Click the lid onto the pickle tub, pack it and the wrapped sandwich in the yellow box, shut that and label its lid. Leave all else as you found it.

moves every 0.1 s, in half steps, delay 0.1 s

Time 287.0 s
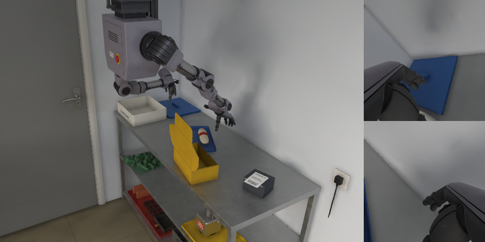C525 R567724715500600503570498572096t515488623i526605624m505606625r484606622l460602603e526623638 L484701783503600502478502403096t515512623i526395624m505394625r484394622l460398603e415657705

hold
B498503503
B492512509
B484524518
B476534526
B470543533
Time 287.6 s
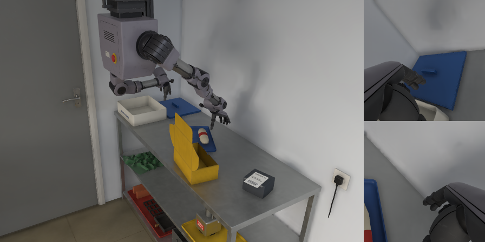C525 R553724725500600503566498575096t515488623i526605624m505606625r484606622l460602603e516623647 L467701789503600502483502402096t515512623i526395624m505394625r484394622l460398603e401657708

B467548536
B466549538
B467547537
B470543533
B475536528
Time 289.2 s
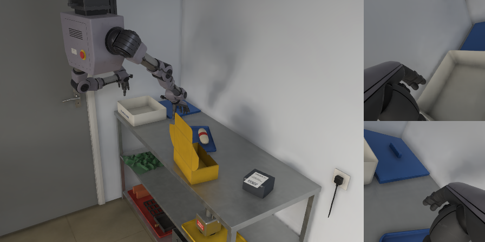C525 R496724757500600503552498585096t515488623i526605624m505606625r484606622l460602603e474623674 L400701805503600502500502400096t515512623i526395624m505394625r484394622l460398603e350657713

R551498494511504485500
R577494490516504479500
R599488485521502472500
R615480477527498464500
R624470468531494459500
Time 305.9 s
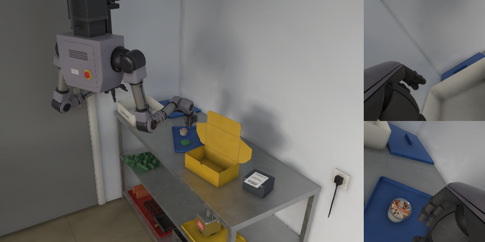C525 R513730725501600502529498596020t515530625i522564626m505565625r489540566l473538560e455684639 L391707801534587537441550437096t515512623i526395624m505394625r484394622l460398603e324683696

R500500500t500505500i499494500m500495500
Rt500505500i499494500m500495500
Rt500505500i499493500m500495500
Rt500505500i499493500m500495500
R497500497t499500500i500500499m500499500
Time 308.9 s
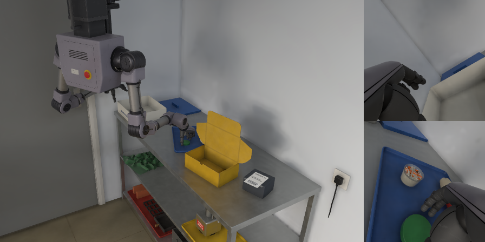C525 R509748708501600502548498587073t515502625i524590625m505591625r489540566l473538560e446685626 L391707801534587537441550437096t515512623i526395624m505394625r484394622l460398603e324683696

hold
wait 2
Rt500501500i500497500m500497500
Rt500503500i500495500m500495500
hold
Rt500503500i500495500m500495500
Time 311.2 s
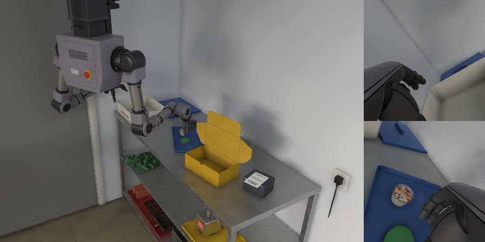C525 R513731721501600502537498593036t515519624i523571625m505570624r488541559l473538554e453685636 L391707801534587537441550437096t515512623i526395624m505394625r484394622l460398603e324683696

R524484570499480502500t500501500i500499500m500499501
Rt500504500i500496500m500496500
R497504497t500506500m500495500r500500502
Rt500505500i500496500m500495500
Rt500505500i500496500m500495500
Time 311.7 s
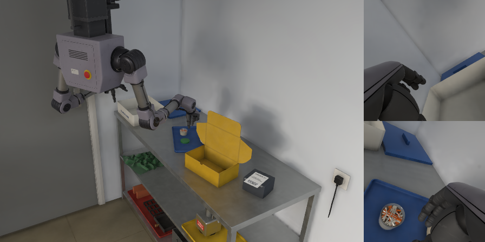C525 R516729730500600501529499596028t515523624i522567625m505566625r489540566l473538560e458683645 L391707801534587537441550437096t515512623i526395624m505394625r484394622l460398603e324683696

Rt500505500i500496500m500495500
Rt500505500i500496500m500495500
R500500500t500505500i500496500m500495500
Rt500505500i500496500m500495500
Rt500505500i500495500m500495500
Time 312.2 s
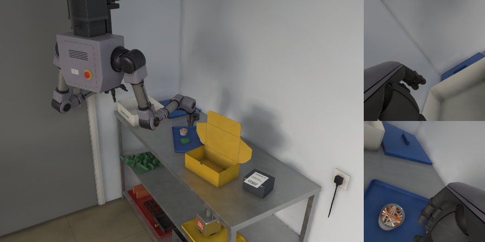C525 R516729730500600502529498596013t515531624i522561625m505558625r489540566l473538560e458683645 L391707801534587537441550437096t515512623i526395624m505394625r484394622l460398603e324683696

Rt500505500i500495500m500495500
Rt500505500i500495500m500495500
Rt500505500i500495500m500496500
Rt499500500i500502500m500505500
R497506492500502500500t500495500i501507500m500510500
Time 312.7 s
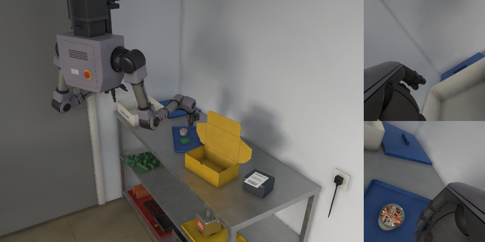C525 R516729730500600502529498596000t515538625i521554625m505552625r489540566l473538560e458683645 L391707801534587537441550437096t515512623i526395624m505394625r484394622l460398603e324683696

R492512483500506500500t500491500i501511500m500512500
R489514480500508500500t500489500i501511500m500512500
R488514482500508500500t500489500i501511500m500511500
R491516481500508500500t500489500i501511500m500511500
R491516481500508500500t500489500i501511500m500511500
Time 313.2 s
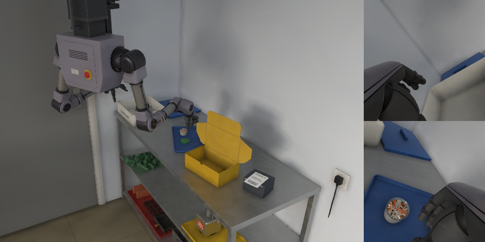C525 R514732726500600502535498594030t515525625i523570625m505570625r489540566l473538560e455684641 L391707801534587537441550437096t515512623i526395624m505394625r484394622l460398603e324683696

R491516481500508500500t500488500i501511500m500511500
R489516480500508500500t500488500i501511500m500511500
R489516480500506500500t500488500i501511500m500511500
R491516481500506500500t500491500i501508500m500509500
R491516481500508500500
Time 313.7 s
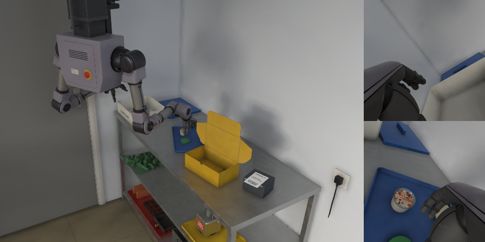C525 R511737720500600502542498591068t515505625i524589625m505589625r489540566l473538560e450685635 L391707801534587537441550437096t515512623i526395624m505394625r484394622l460398603e324683696

R489516480500508500500i500502500
R489516480500508500500
R490518483501508498500
R493522486
R495528491500502500500
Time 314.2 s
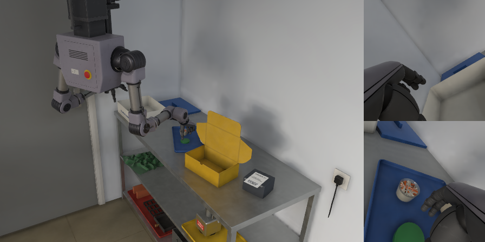C525 R509742715501600502548498588072t515503625i524590625m505591625r489540566l473538560e446686632 L391707801534587537441550437096t515512623i526395624m505394625r484394622l460398603e324683696

R500530496
R500528500
R500522500
R500516500
R500508500
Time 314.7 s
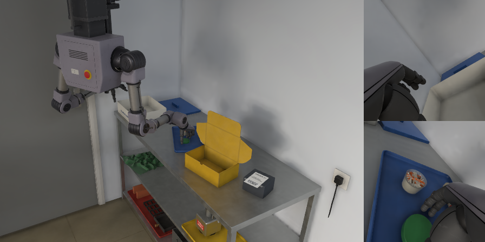C525 R509749714501600502548498588073t515502625i524590625m505591625r489540566l473538560e446686632 L391707801534587537441550437096t515512623i526395624m505394625r484394622l460398603e324683696

hold
hold
R498502499t500503500i500497500m500497500
R498498499t500505500i500495500m500495500
Rm500495500
Rt500505500i500495500m500495500
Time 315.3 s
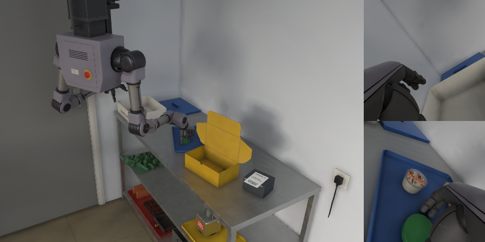C525 R508749714501600502548498588065t515506624i524586625m505587625r489540566l473538560e446686632 L391707801534587537441550437096t515512623i526395624m505394625r484394622l460398603e324683696

Rt500504500i500495500m500495500
Rt500504500i500495500m500495500
Rt500504500i500495500m500495500
Rt500504500i500495500m500495500
Rt500499500i500501500m500495500
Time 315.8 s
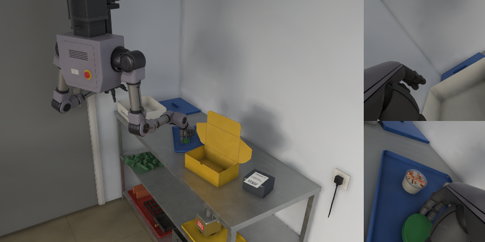C525 R508748714501600502548498588055t515509624i523580626m505579626r489540566l473538560e446686632 L391707801534587537441550437096t515512623i526395624m505394625r484394622l460398603e324683696

Rt500503500i500499500m500499500
R500498500t500509500i500497500m500498499r500500498l500500498
R501488498t500511500i500496500m500498499r500500497
R502476501i500495500m500495499r500500497l500500497
R503458503t501509499r500500497
R507442514500496500500r500500497l500500498
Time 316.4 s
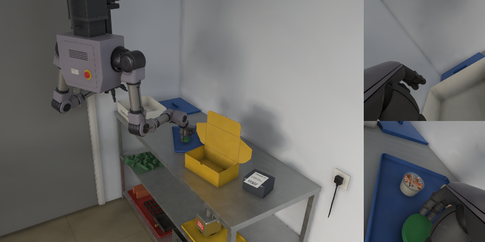C525 R509745715501600502548498588054t515511625i523580626m505580625r489540563l473538557e446686631 L391707801534587537441550437096t515512623i526395624m505394625r484394622l460398603e324683696

R519430541500486500500r500500497l500500498
R533428569498476499500
R543446589498468499500r500501497l500500498
R541472589499468502500
R526490555499480502500r500501498l500501498
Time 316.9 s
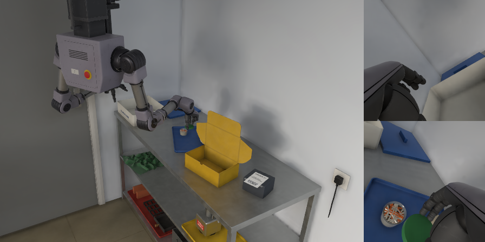C525 R517728733501600501527499596054t515511624i523580626m505579625r488541558l473538554e459682648 L391707801534587537441550437096t515512623i526395624m505394625r484394622l460398603e324683696

hold
Rr500501499l500501498
hold
R497502501504500500500
R476512505515500496500r500501499l500501499
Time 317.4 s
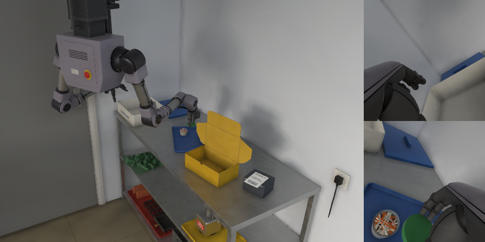C525 R518728735500600502524498597054t515511624i523580626m505579625r488542556l473539551e460681650 L391707801534587537441550437096t515512623i526395624m505394625r484394622l460398603e324683696

R454524506525500494500
R444530508531500494500
R450530508529500493500
R467528505520500496500
R486528502510500498500
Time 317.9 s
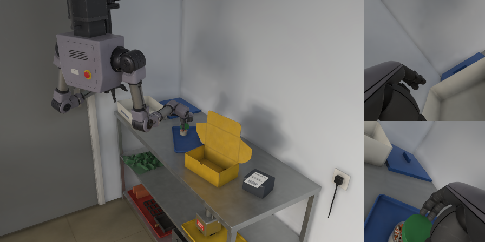C525 R506735738505597524524476594054t515511624i523580626m505579625r488543556l472540551e449685642 L391707801534587537441550437096t515512623i526395624m505394625r484394622l460398603e324683696

R499524502
R501520503
R500510504
R500502509
R502500510497500501500
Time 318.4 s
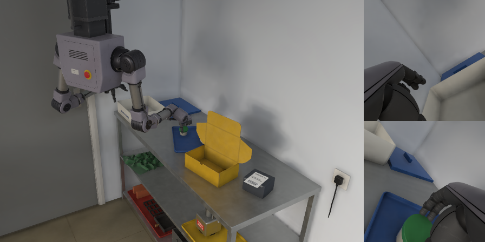C525 R506740739506596526523473593054t515511624i523580626m505579625r488543556l472540551e448685643 L391707801534587537441550437096t515512623i526395624m505394625r484394622l460398603e324683696

R502500510495500502500
R504502511492500503500
R504502511488500503500
R502504510483500503500
R502504510480500504500
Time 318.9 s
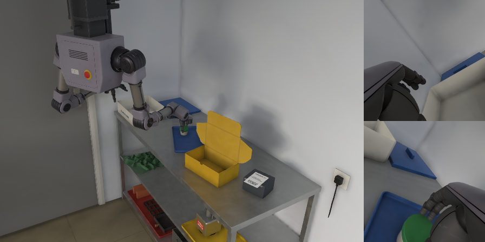C525 R506740741503599517524483596054t515511624i523580626m505579625r488543556l472540551e450683649 L391707801534587537441550437096t515512623i526395624m505394625r484394622l460398603e324683696

R502506510478500505500
R502506510478500505500
R502504505488500503500
hold
hold
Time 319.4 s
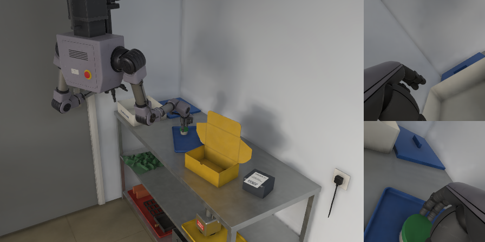C525 R507742742500600503524497597054t515511624i523580626m505579625r488543556l472540551e452681656 L391707801534587537441550437096t515512623i526395624m505394625r484394622l460398603e324683696

hold
hold
Rt501507500i500496500m500497500
Rt500502500i500499500m500499500
Rt500499500i500501500m500500499
Rm500501500
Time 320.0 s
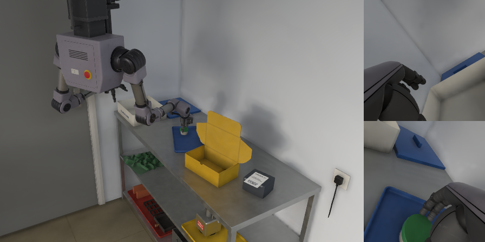C525 R507742742500600503524497597055t515509624i524580626m505580625r488543556l472540551e452681656 L391707801534587537441550437096t515512623i526395624m505394625r484394622l460398603e324683696

Rt500499500i500501500m500501500
Ri500501500m500501500
Rt500497500i500503500m500503500
Rt500494500i501507500m500508500r500499503l500499502
Ri501507500m500508500r500499505l501498505
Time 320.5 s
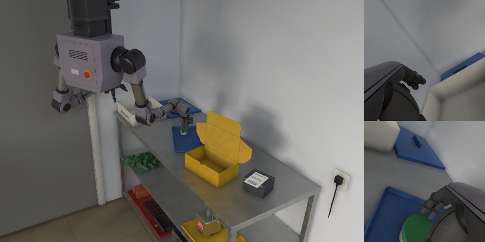C525 R507742742500600503524497597063t515506624i524585626m505584626r488543556l472540551e452681656 L391707801534587537441550437096t515512623i526395624m505394625r484394622l460398603e324683696

Rt500498500r500499505l501498506
R499496502r500499505l500499505
R504478511507500499500r500499505l500500504
R508460521516500494500r500499504
R511468534526500492500
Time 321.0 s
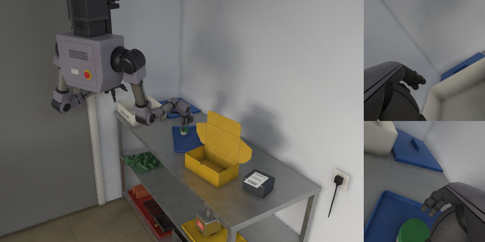C525 R508737745502600509524491597070t515504624i524589626m505589625r489541565l473538559e452682655 L391707801534587537441550437096t515512623i526395624m505394625r484394622l460398603e324683696

R510490542533500491500r500499501
R509508528525500494500
R504520511
R502522501
R498524499
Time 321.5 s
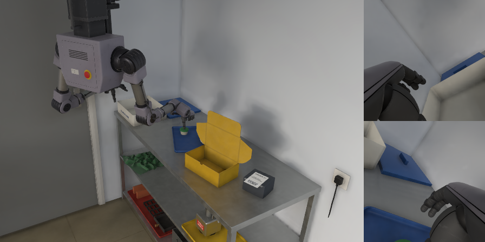C525 R510737752506597525524474594072t516502624i524589626m505589625r489540566l473538559e453681655 L391707801534587537441550437096t515512623i526395624m505394625r484394622l460398603e324683696

R495526496t499503500
R494526495
R494524495503500499500t498504501
Rt497504501
hold
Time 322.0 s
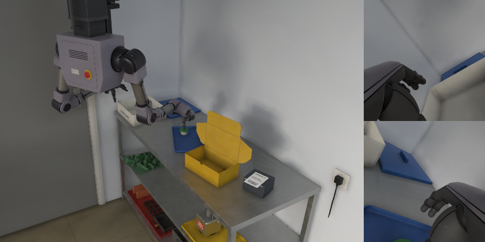C525 R510737752506597523524476594072t516502624i524589626m505589625r489540566l473538559e453681656 L391707801534587537441550437096t515512623i526395624m505394625r484394622l460398603e324683696

Rt497505501
R495520496t497502501i500503500m500502500
R495496496
R493468492504494495500t496502501m500502500
R491446476504476482500t499499500
R488448458502458470500t501498499
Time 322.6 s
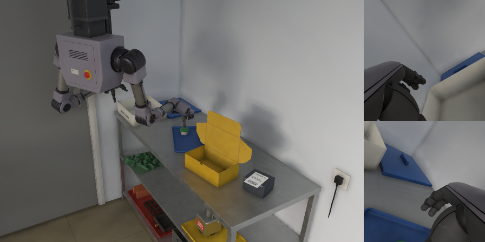C525 R509731750509596525515474595072t513504625i525592626m505592625r489540566l473538559e452682652 L391707801534587537441550437096t515512623i526395624m505394625r484394622l460398603e324683696

R486472443500448465500t502498499
R483494440499444462500
R483512440499442462500t501499500
R484524438497440462500
R486528439497442462500
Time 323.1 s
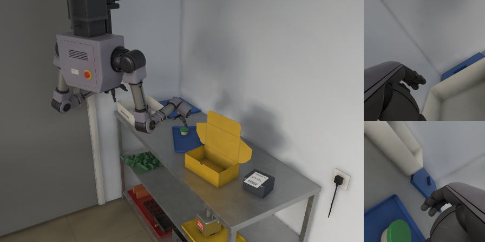C525 R505730734528590534458480588075t515502624i525592626m505592625r489540566l473538559e454685635 L391707801534587536441550437096t515512623i526395624m505394625r484394622l460398603e324683696

R485526441498444464500
R489518456498458475500
R494508473498474484500
R499504488499488493500
R499502497
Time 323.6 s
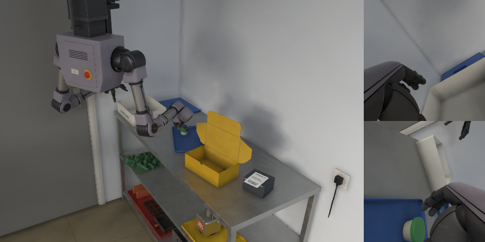C525 R503733725534583543429493570075t515502624i525592626m505592625r489540566l473538559e457684626 L391707801534587537441550437096t515512623i526395624m505394625r484394622l460398603e324683696

hold
hold
R506508540
R513518578
R513526583
R510536557
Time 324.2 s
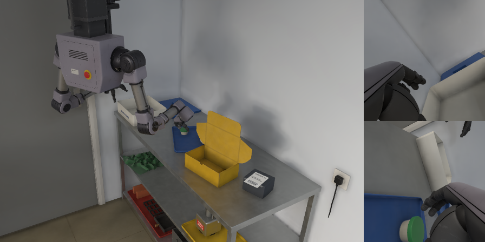C525 R505736736533584544429492570075t515502624i525592626m505592625r489540566l473538559e458684640 L391707801534587537441550437096t515512623i526395624m505394625r484394622l460398603e324683696

R507538527
R506530511
R503518503
hold
hold
